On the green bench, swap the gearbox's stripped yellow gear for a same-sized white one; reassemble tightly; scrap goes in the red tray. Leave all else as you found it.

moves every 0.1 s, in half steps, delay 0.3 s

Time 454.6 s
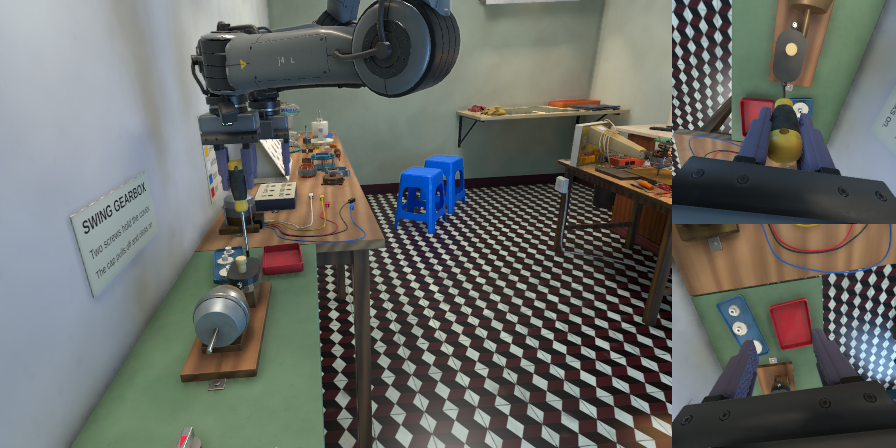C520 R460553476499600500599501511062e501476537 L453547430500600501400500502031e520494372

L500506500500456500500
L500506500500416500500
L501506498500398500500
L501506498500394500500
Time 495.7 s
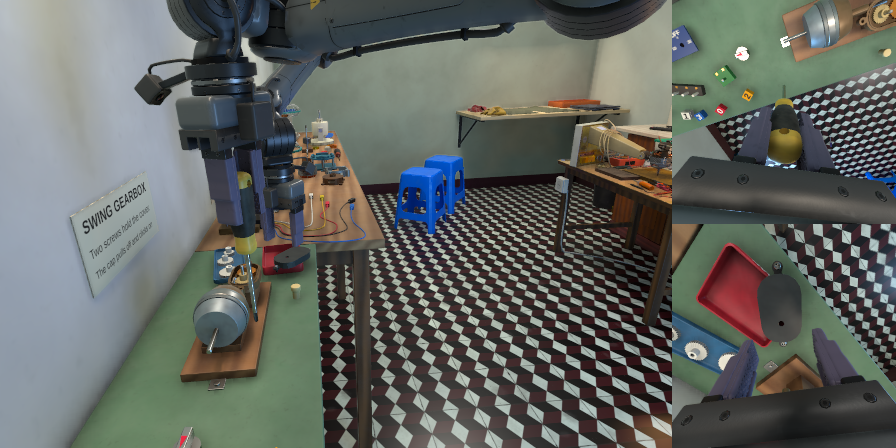C520 R468581448499600500589500454056e489482519 L472537359501600500544500590031e548482332

R473474447500468500500
R470488441500468500500
R471496439500468500500
R471498442500470500500
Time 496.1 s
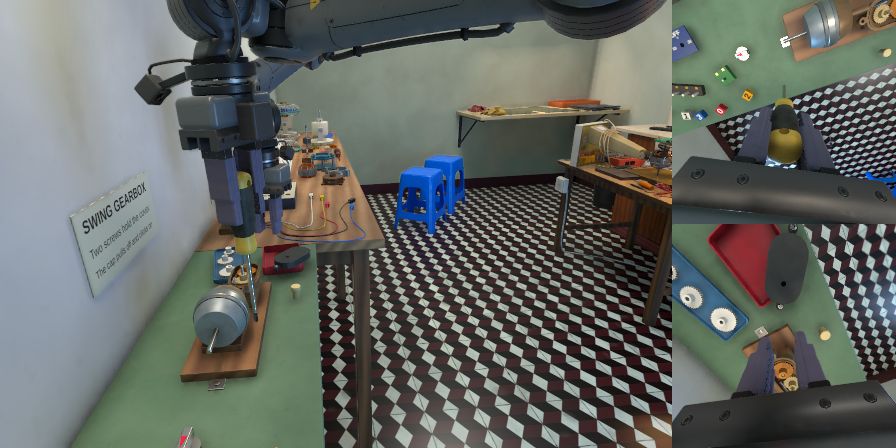C520 R463572439500600500597500474026e483483511 L472537359501600500544500590031e548482332

R474500453500476500500
R482500467500482500500
R489500482502490501500
R497500494
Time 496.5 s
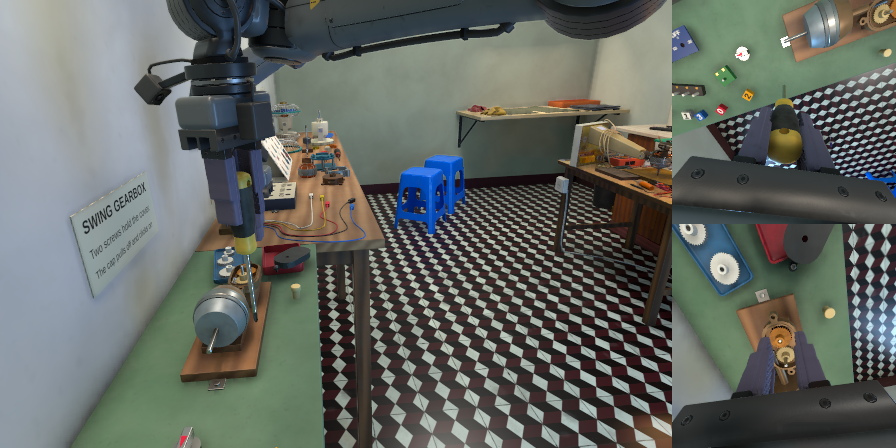C520 R457571426500600499600500498026e475482498 L472537359501600500544500590031e548482332

R501500498500500500500
hold
hold
R500508500500500500493
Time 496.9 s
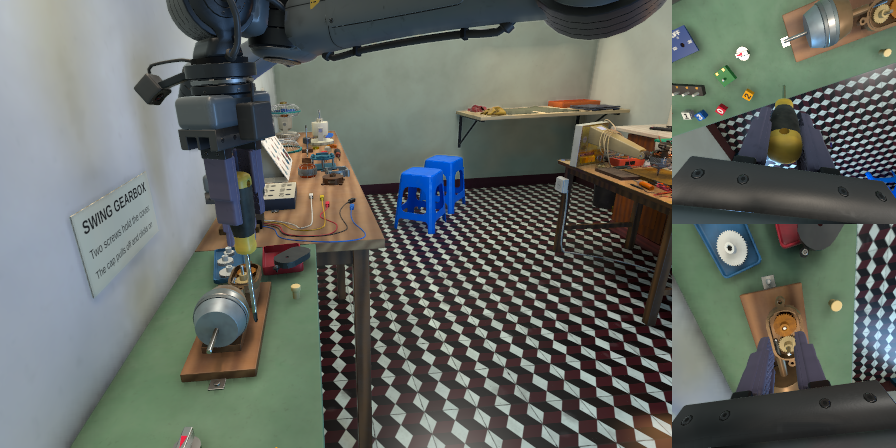C520 R454571421499600500600501507026e472481492 L472537359501600500544500590031e548482332

R500520500
R500534500
R500544500
R500544500
R501538498498500499500
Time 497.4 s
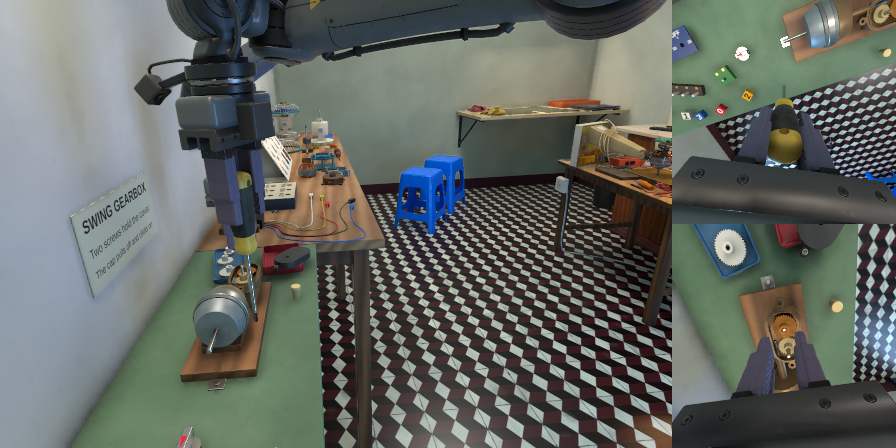C520 R454573421499600500600501507025e473481492 L472537359501600500544500590031e548482332

R501524498
R500512500
hold
hold
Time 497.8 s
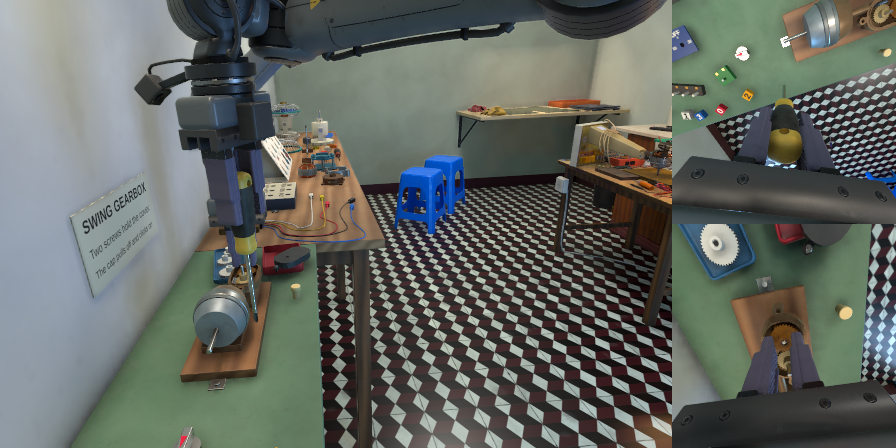C520 R454582421500600500600500507019e473481489 L472537359501600500544500590031e548482332

R500500500500500500481
hold
hold
hold
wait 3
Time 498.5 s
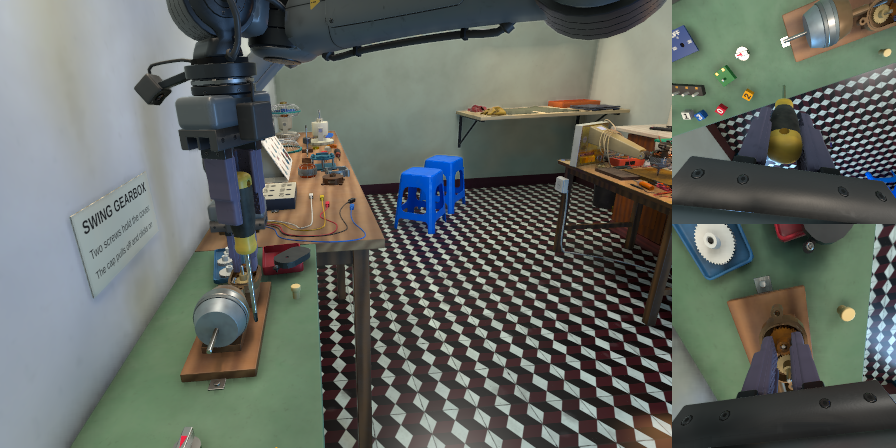C520 R454584421500600500600500507019e473481488 L472537359501600500544500590031e548482332

hold
R500496500
R500490500
R500476500e492494507
R501464503
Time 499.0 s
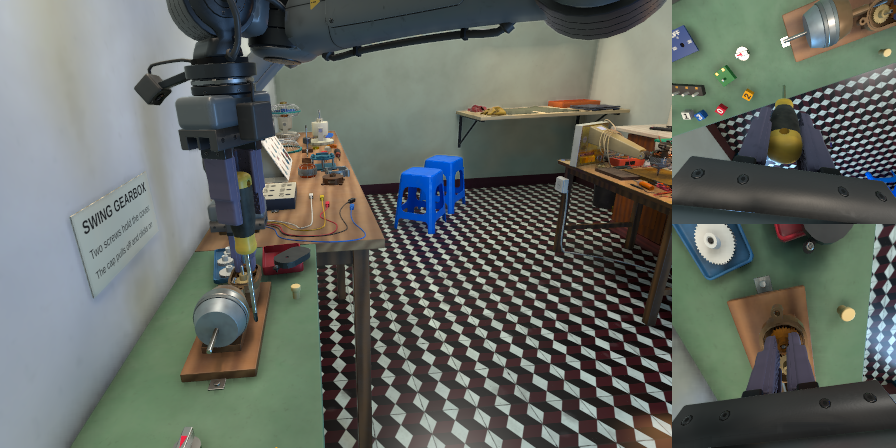C520 R454584421500600500600500507013e473481488 L472537359501600500544500590031e548482332

R502460517
R503464534
R509478561
R513492581
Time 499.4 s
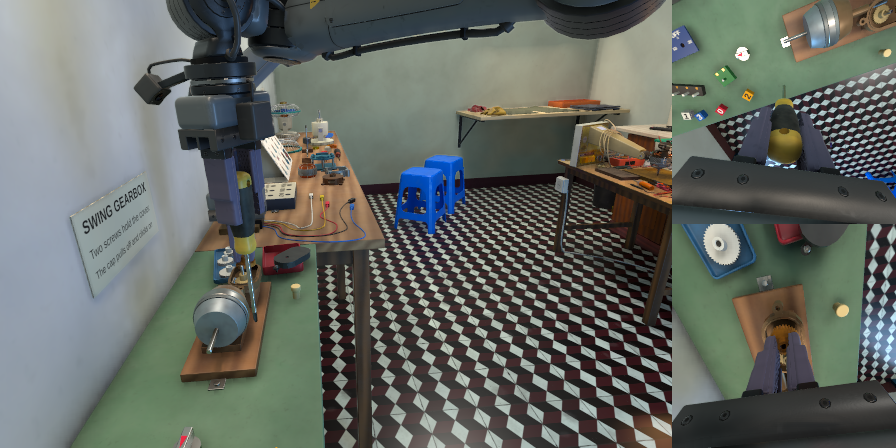C520 R454579421500600500600500507013e472480491 L472537359501600500544500590031e548482332

R515506594
R514514596
R514524596
R514530596
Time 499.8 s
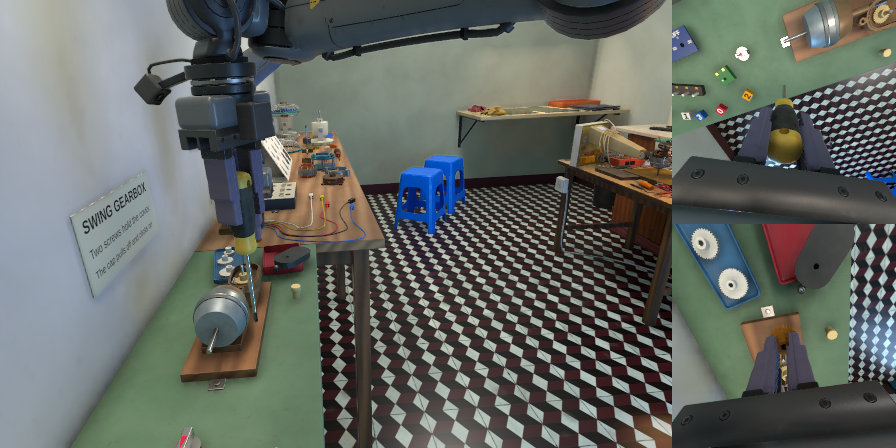C520 R456573436500600500600500507013e474480504 L472537359501600500544500590031e548482332

R514534591
R513540581
R508552558
R505560535
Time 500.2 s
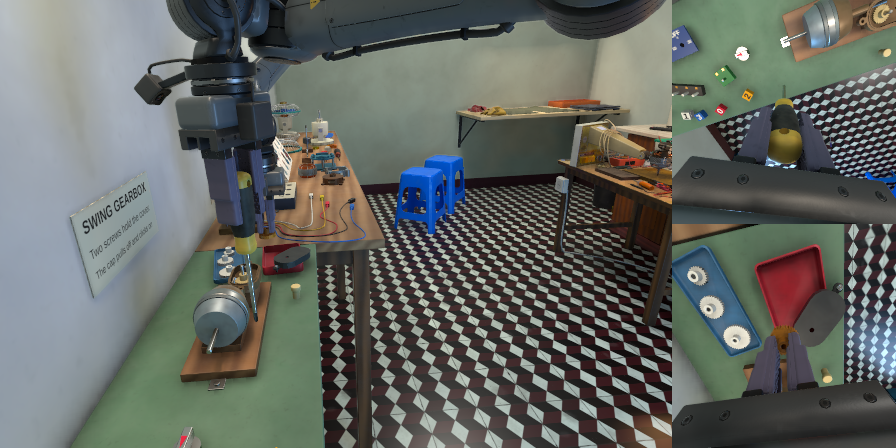C520 R459578455500600500600500507013e479476522 L472537359501600500544500590031e548482332

R504558514e498512483
R502552504
R497534501
R500518500
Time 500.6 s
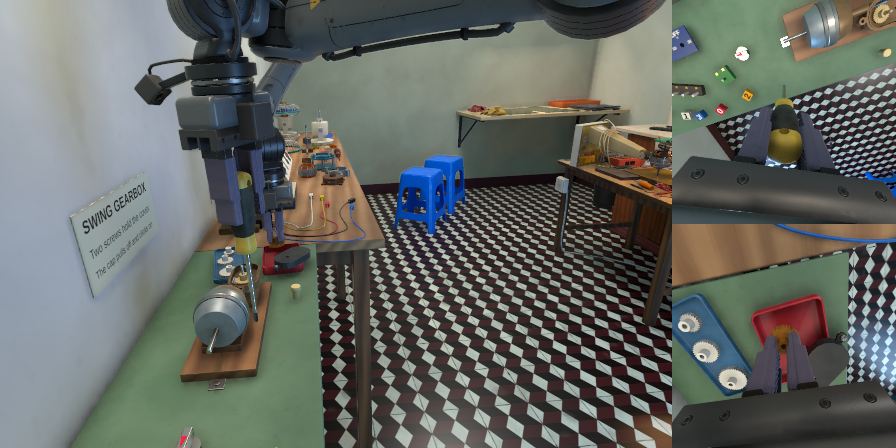C520 R461589468500600500600500507013e483475528 L472537359501600500544500590031e548482332

hold
hold
hold
R500502500500500500513
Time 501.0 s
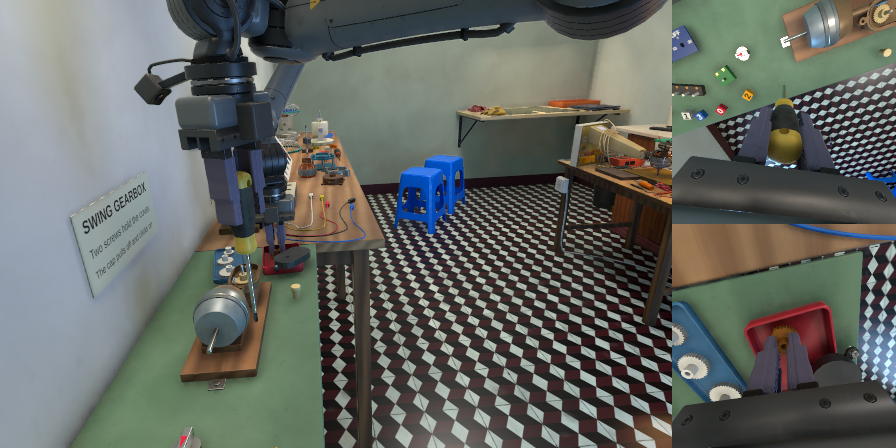C520 R461597469500600500600500507013e482477524 L472537359501600500544500590031e548482332

hold
hold
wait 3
R499492497
R499482497
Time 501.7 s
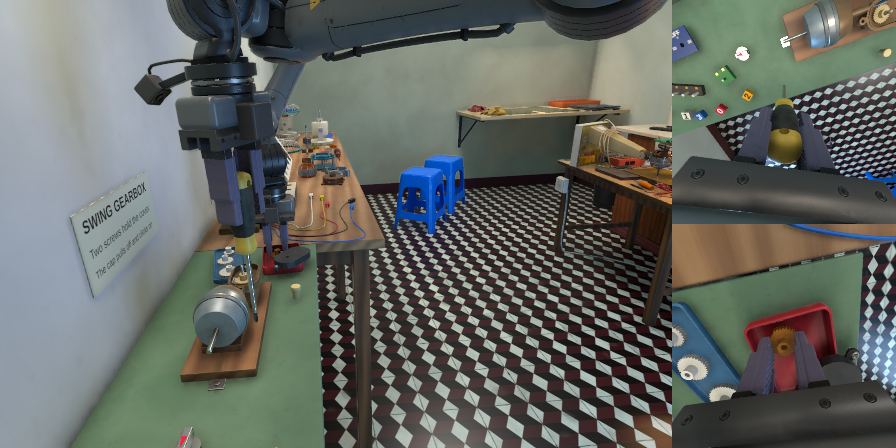C520 R461598469500600500600500507026e482477524 L472537359501600500544500590031e548482332

R497468501
R496450502
R482448499
R460460493
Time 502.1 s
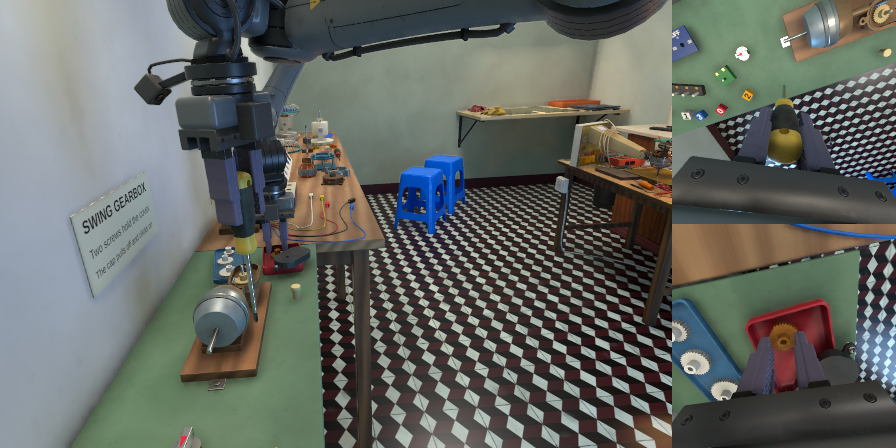C520 R461596468500600499600500507026e482477525 L472537359501600500544500590031e548482332

R438476487
R421490484
R412498484
R415500483
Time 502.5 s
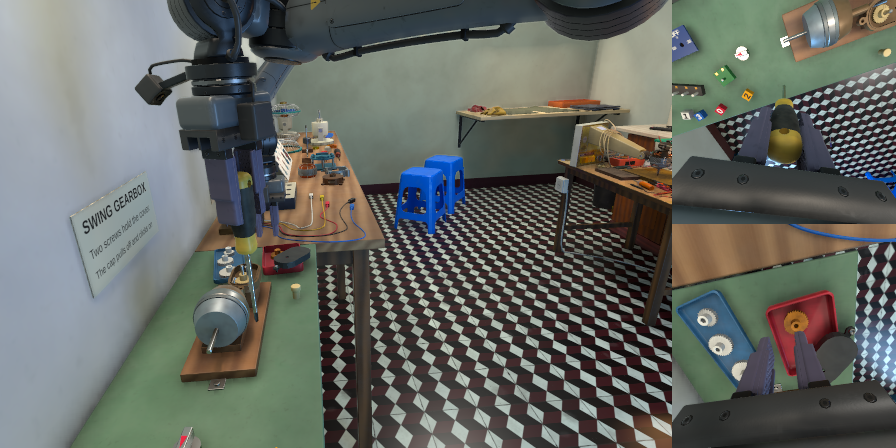C520 R455585468500600500600500507026e480474528 L473537359501600500544500590031e548482332

R429500487
R449500491
R472500496
R489498498
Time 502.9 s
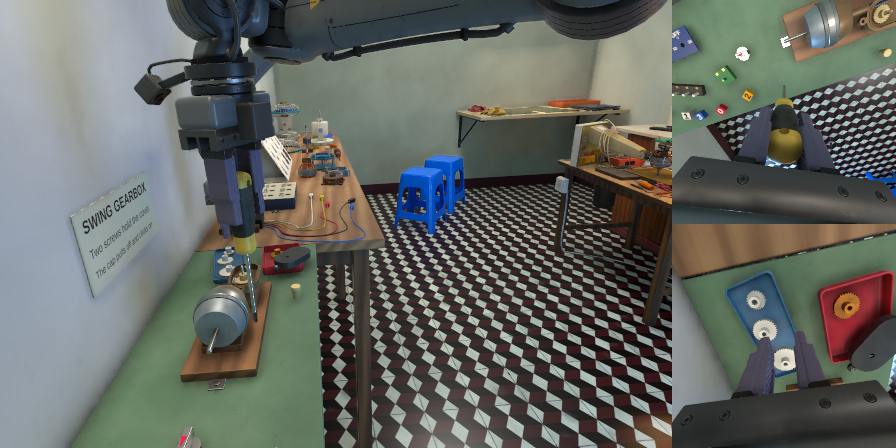C520 R437584464500600500600500507026e472473519 L472537359501600500544500590031e548482332

R500500500
hold
hold
hold
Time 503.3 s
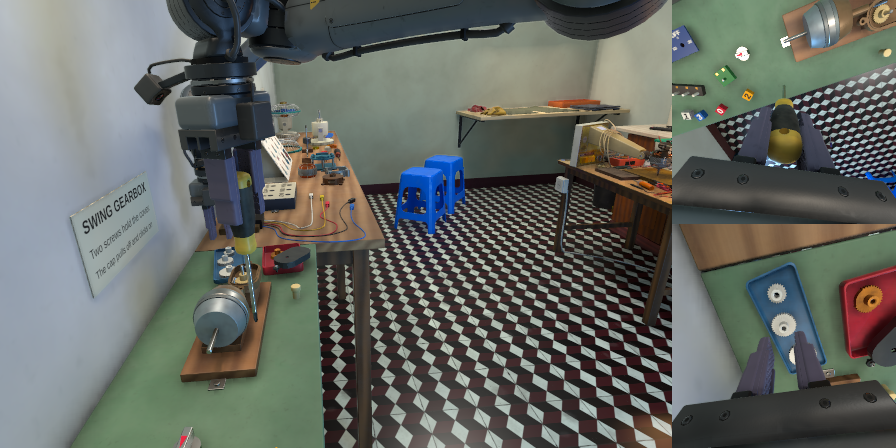C520 R431584463500600500600500507026e469473514 L472537359501600500544500590031e548482332

R500508500
R500520500
R501534498
R499544497
R498544499
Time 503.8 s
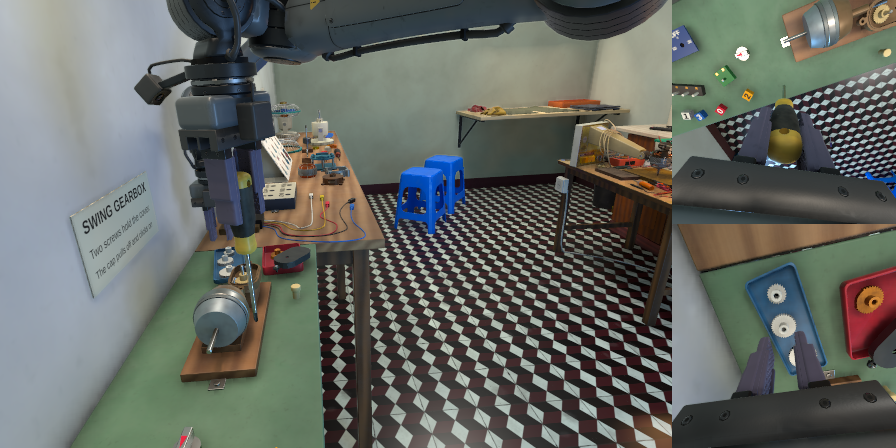C520 R431586463500600500600500507026e469473514 L472537359501600500544500590031e548482332

R500538500
R500524500
R500512500
hold
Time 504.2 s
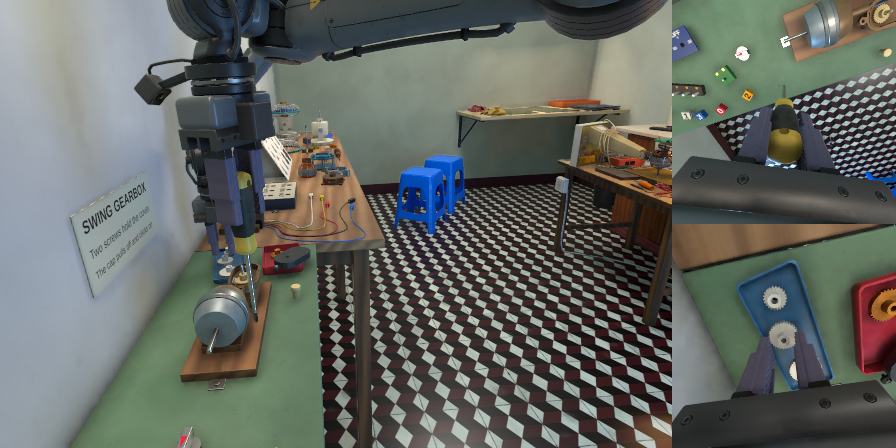C520 R431595463500600500600500507026e469476507 L472537359501600500544500590031e548482332

hold
R500500500500500500474
hold
hold
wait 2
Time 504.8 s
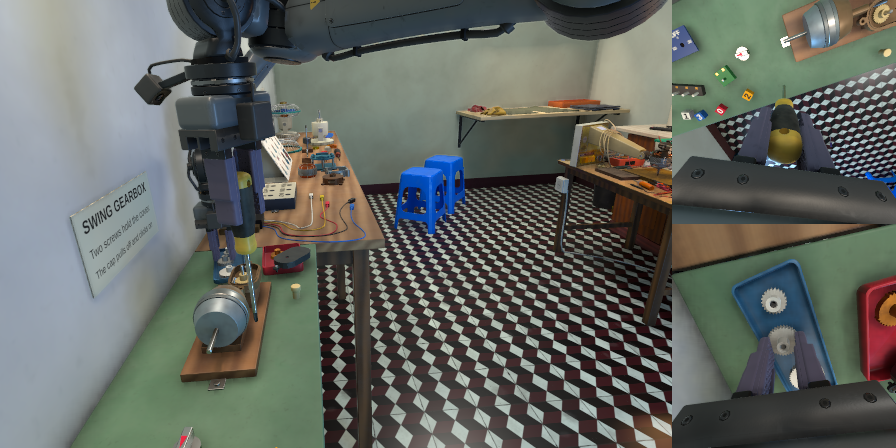C520 R431597463500600500600500507026e469477504 L472537359501600500544500590031e548482332

hold
hold
hold
R500492500
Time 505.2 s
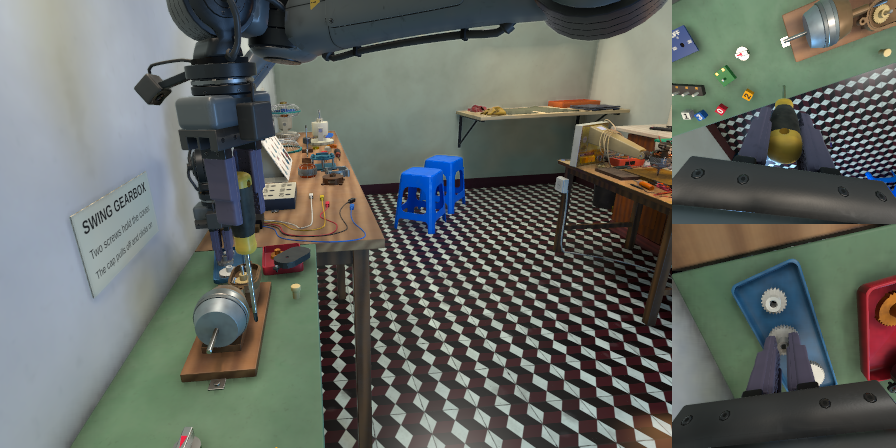C520 R431597463500600500600500507013e469477504 L472537359501600500544500590031e548482332

R500480500e493490517
R499464502
R500452500
R505446491
R512446479
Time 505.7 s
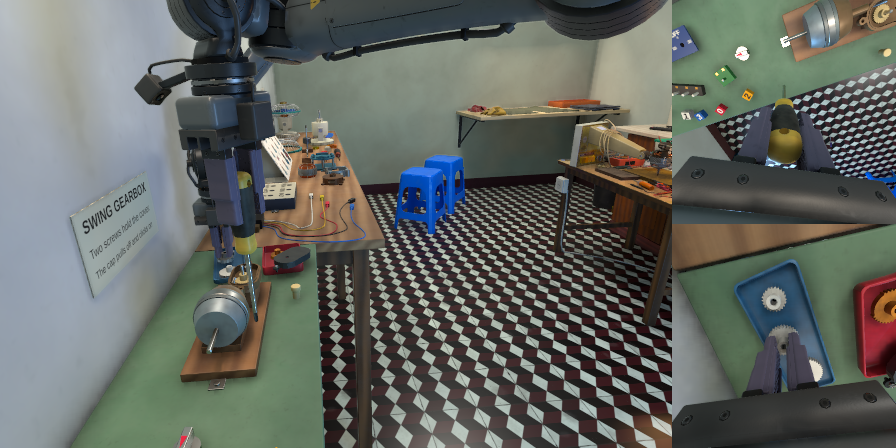C520 R431595463500600500600500507013e469476506 L472537359501600500544500590031e548482332

R522452457
R535458435
R543462418
R546466413
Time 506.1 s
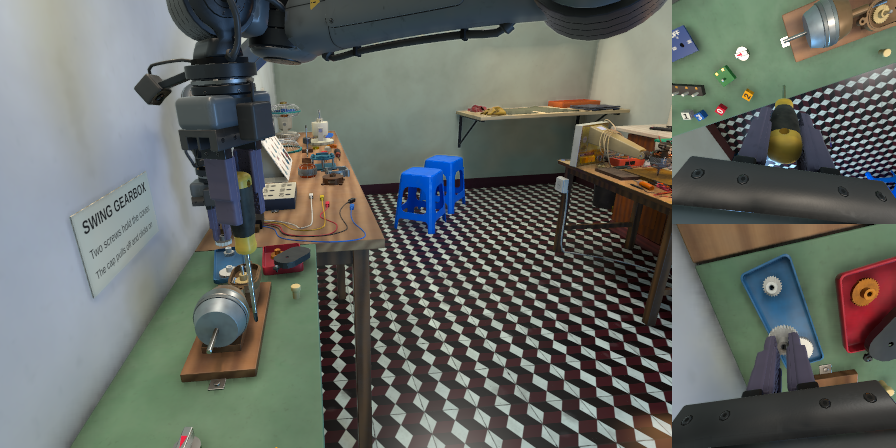C520 R433582460500600500600500507013e468473514 L472537359501600500544500590031e548482332

R547474412
R548484410
R548496413
R543506421
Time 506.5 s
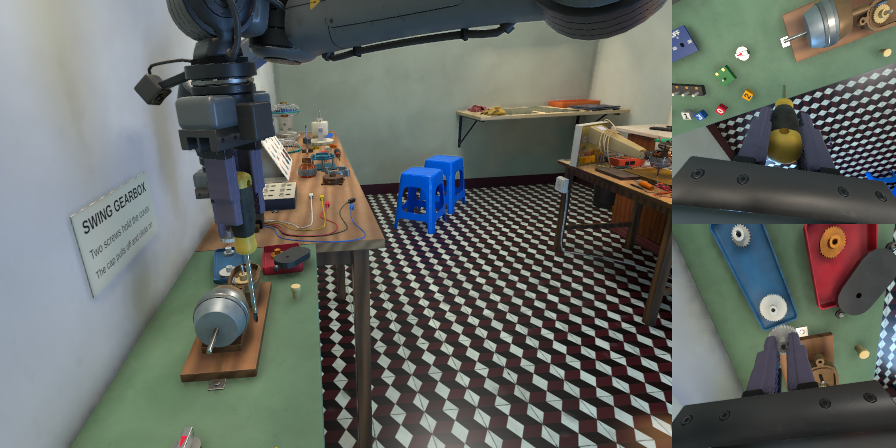C520 R441575445500600500600500507013e469475509 L472537359501600500544500590031e548482332

R531518442
R518524464
R508520486
R502514497
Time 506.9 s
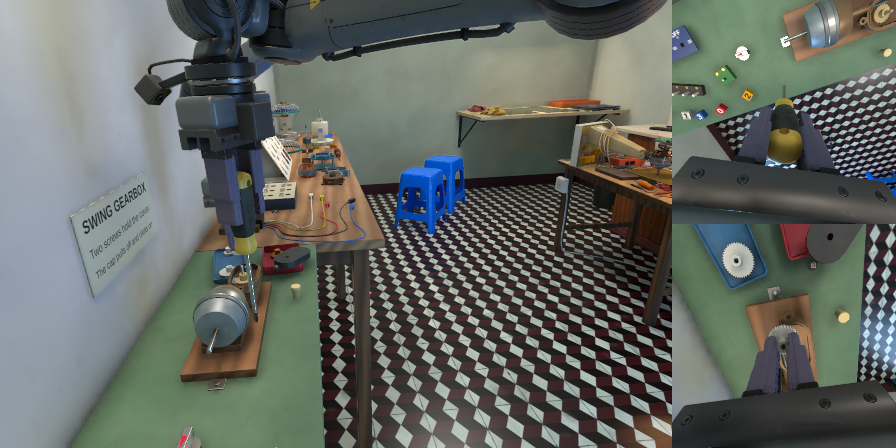C520 R452574426500600500600500507013e471479495 L472537359501600500544500590031e548482332

hold
hold
R498500499
hold
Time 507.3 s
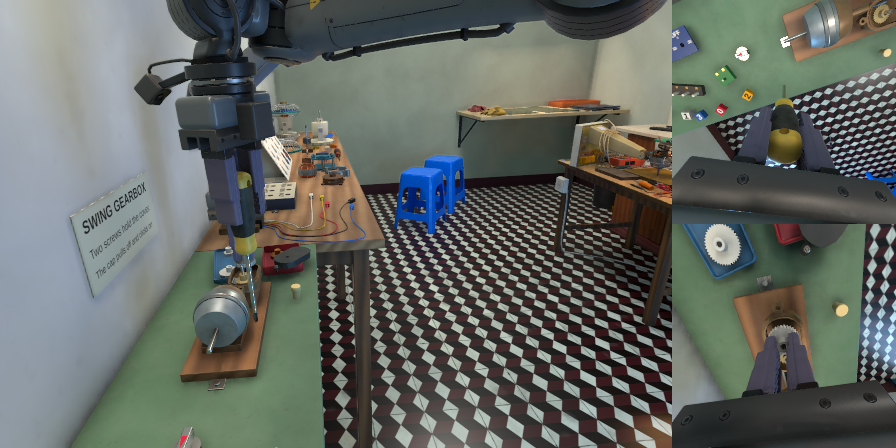C520 R454578421500600500600500507013e472481490 L472537359501600500544500590031e548482332

R500500500
hold
R500502500
R500504500
R501506498
R500508500
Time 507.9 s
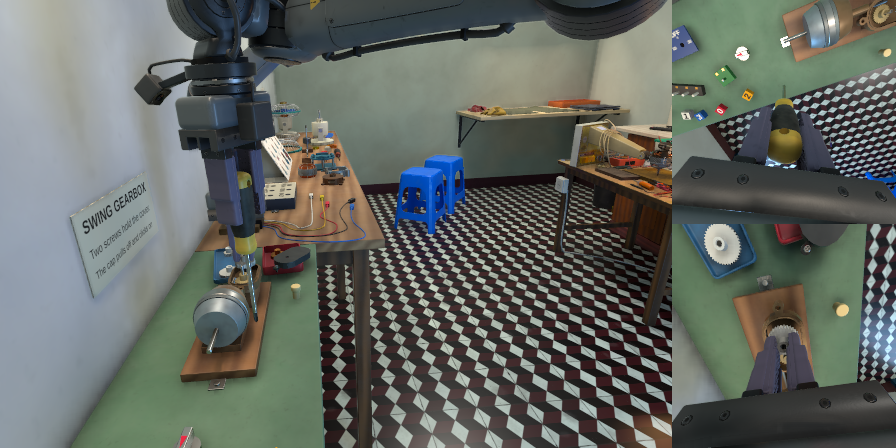C520 R454578421500600500600500507013e472481490 L472537359501600500544500590031e548482332

R500506500
hold
hold
R500504500
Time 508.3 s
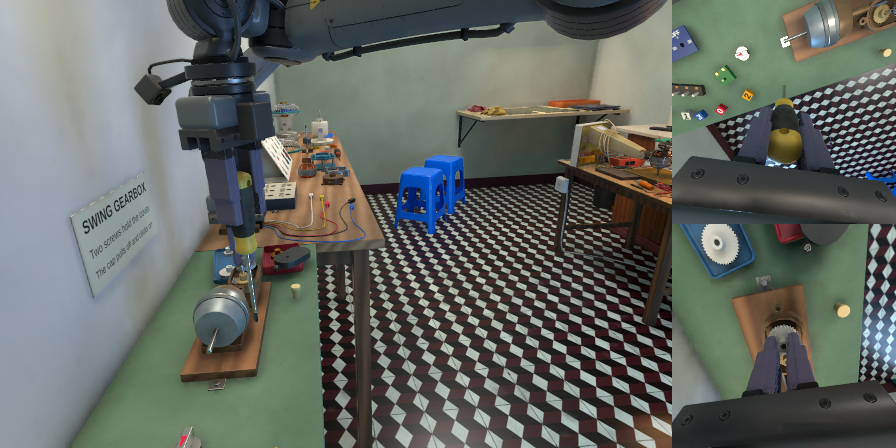C520 R454580421500600500600500507013e472481490 L472537359501600500544500590031e548482332

R500510500
R500514500
R500514500
R500512500
R500510500
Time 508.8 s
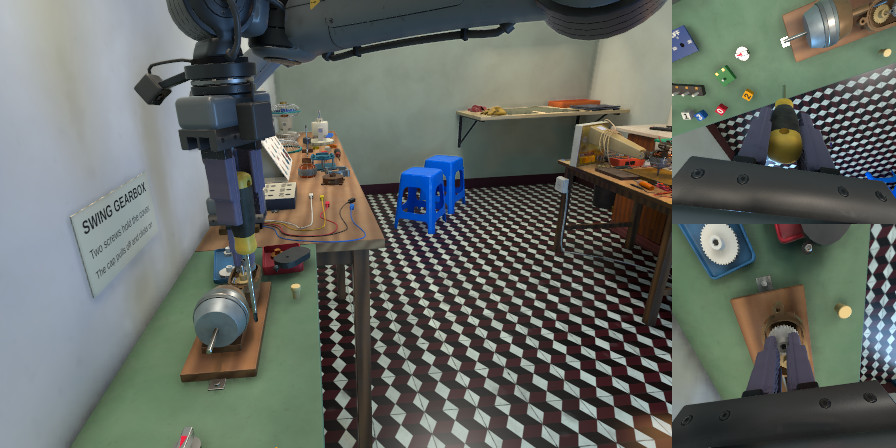C520 R454581421500600500600500507013e472481489 L472537359501600500544500590031e548482332

R500506500
hold
hold
R500502500502500501510
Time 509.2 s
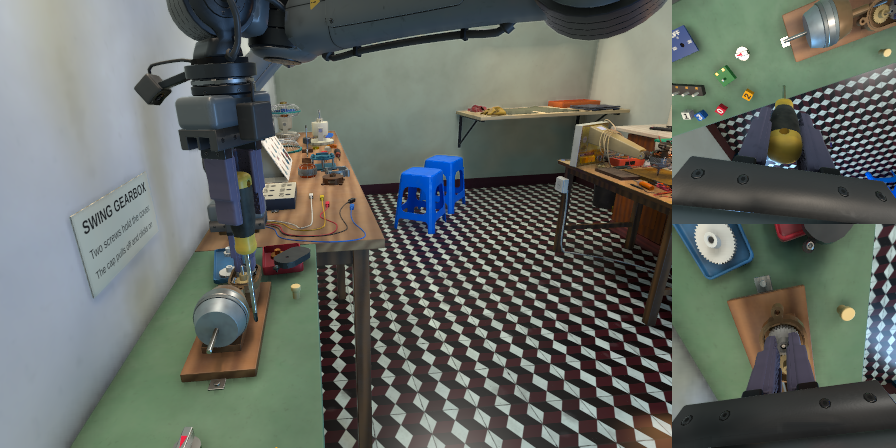C520 R454584421500600500600500507013e473481488 L472537359501600500544500590031e548482332

R500502500502500501505
R500502500500500500500
hold
hold
R500500500
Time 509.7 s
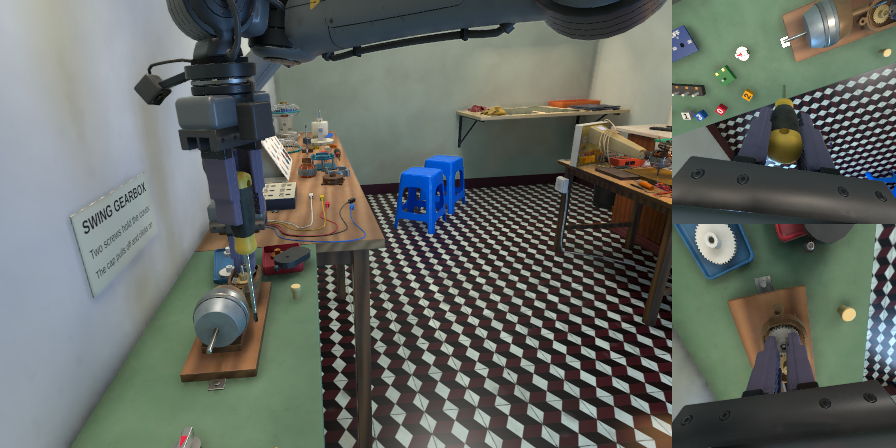C520 R454584421500600500600500507013e473481488 L472537359501600500544500590031e548482332

R500492500
R500480500e493494508
R501466503500502500500e491494516
R502452508500504500500
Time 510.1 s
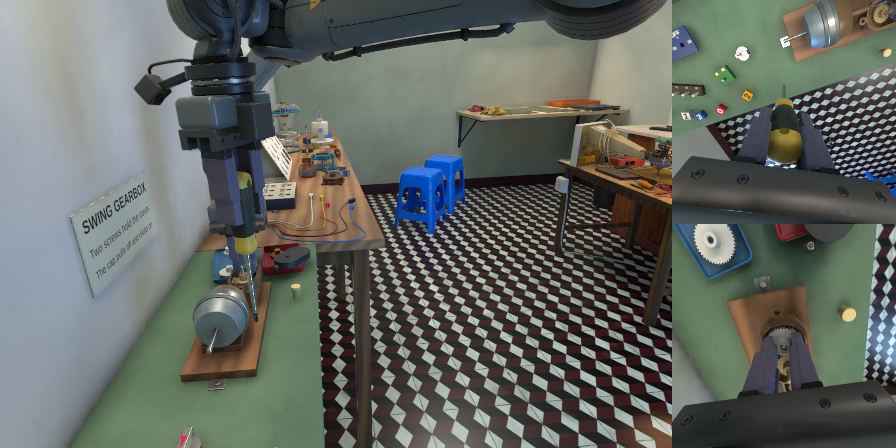C520 R454584421500600500600500507018e473481488 L472537359501600500544500590031e548482332

R511452520500510500540
R520466537500518500540
R527484553501526498540
R531496562501532498540
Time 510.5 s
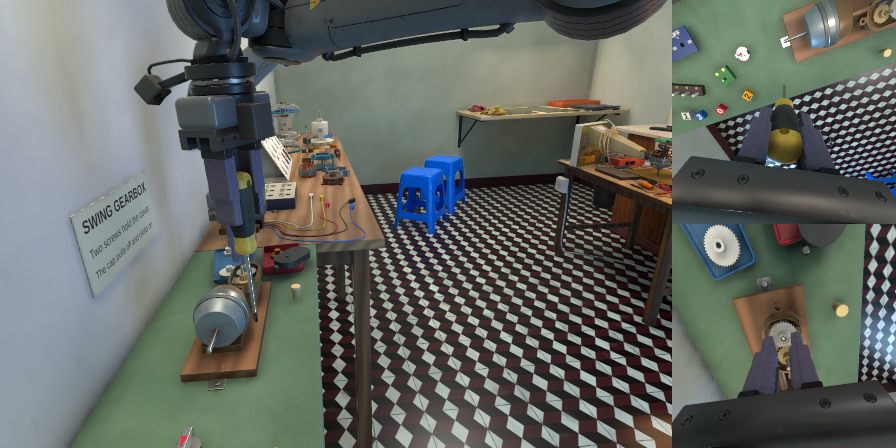C520 R454577421500600500600500505018e472480491 L472537359501600500544500590031e548482332

R533504563500534500540
R531512562500536500537
R528520556500536500500
R526528550500534500500
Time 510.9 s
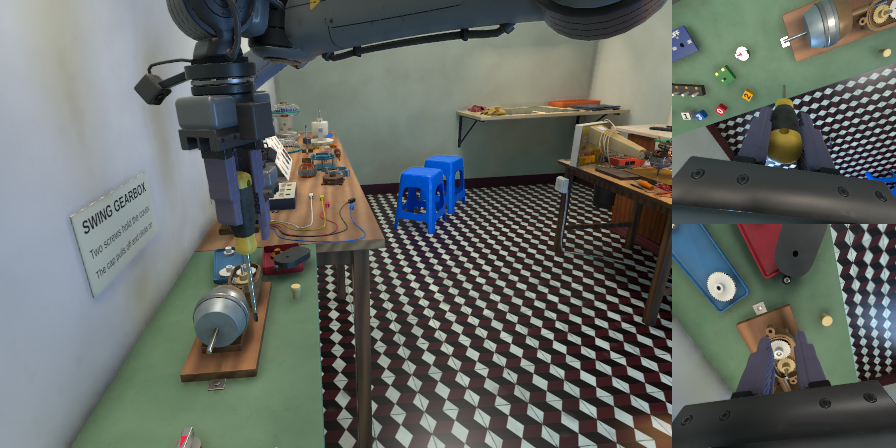C520 R460572432500600500599500487033e477482504 L472537359501600500544500590031e548482332

R526532547500532500500
R522532545500532500500
R517528538500528500500
R513520526500518500500
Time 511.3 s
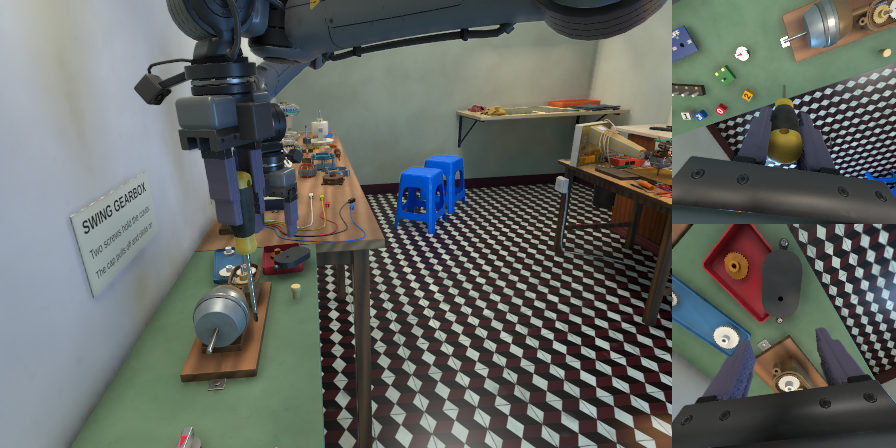C520 R466576445500600500592500461070e486482516 L472537359501600500544500590031e548482332

R508510514500510500500
hold
R499500502
hold
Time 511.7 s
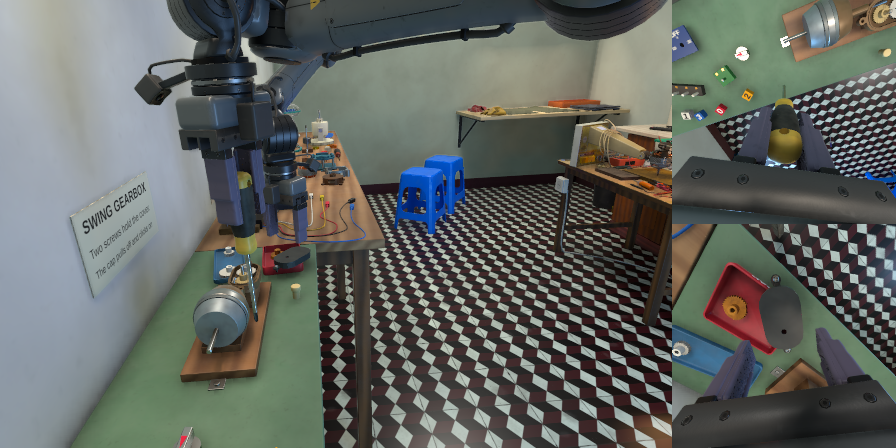C520 R470582453500600500582500443070e492482522 L472537359501600500544500590031e548482332

hold
R500510500
R500520500
R500534500
R500544500
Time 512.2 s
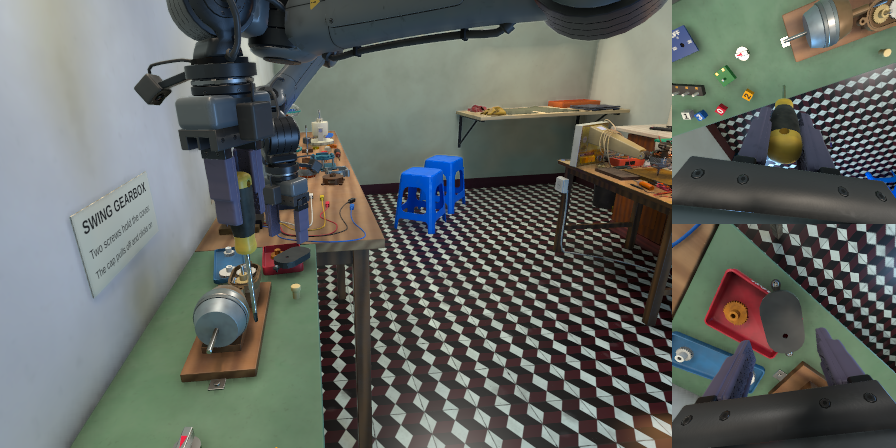C520 R470582454500600500581500442070e492482523 L472537359501600500544500590031e548482332

R500544500
R498536499e491504483
R500524500e493502489
R501512498e499500495
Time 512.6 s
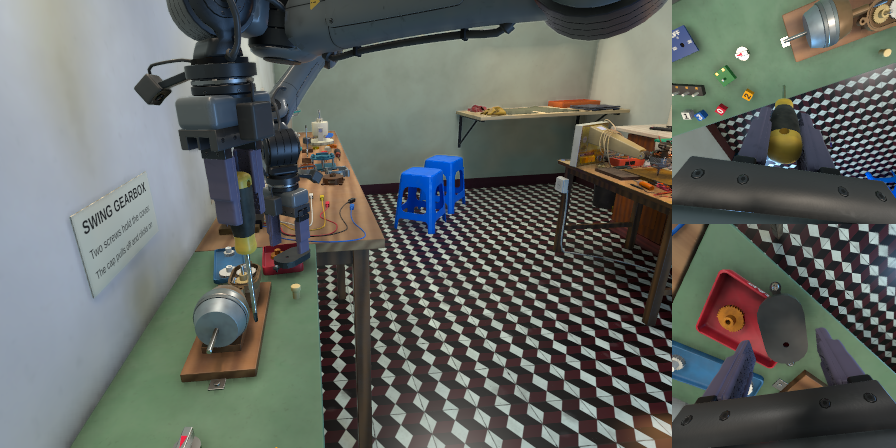C520 R470589454500600500581500442070e492483520 L472537359501600500544500590031e548482332

Re501500498
R500502500
R500500500500502500460
R500500500500502500460
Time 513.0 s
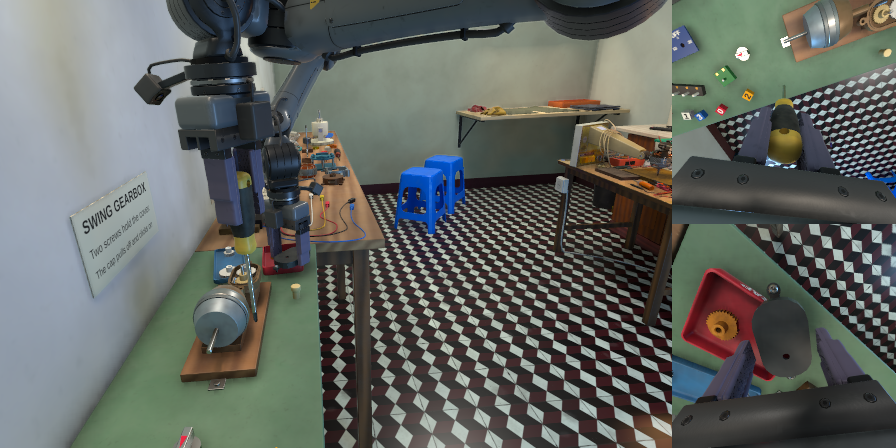C520 R470595454500600500581500442070e490484517 L472537359501600500544500590031e548482332

R500500500500500500460
hold
R500500500500500500460
R500500500500500500490
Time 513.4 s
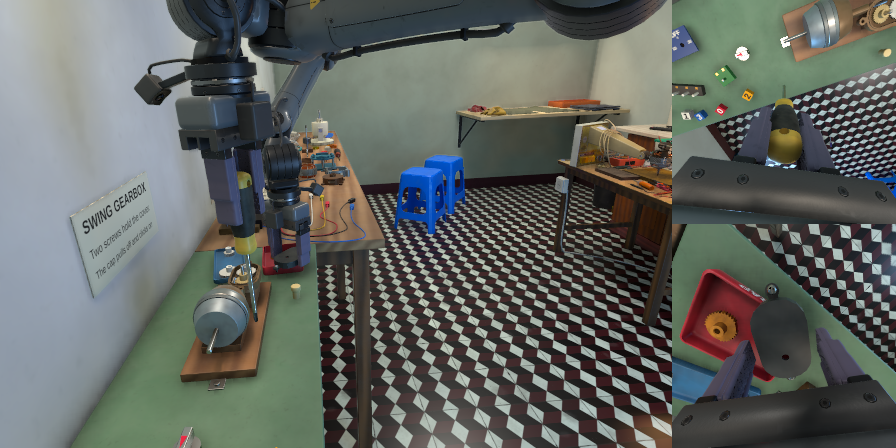C520 R470595453500600500581500441069e491484517 L472537359501600500544500590031e548482332

R500500500500500500490
R500500500500500500490
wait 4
R500490500
R498478499
R496466495500496500500
R495456485500492500500
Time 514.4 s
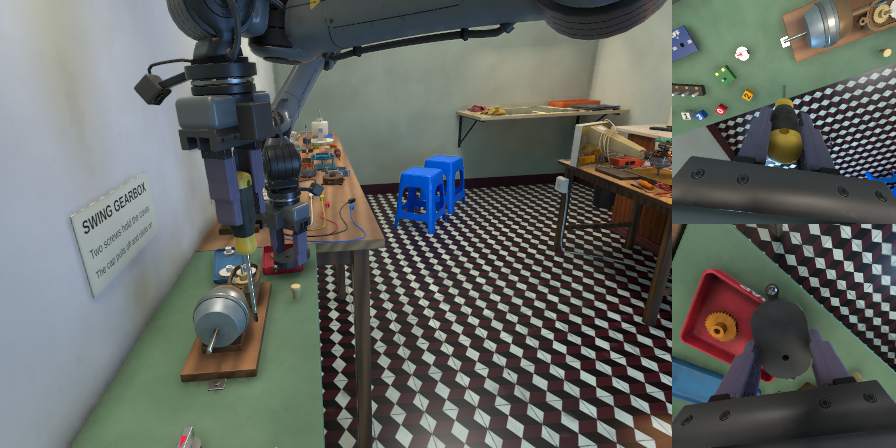C520 R470595453500600500581500441054e491484517 L472537359501600500544500590031e548482332

R489450468500482500500
R480450454500474500500
R474452441500468500500
R473456436500466500500e458502448
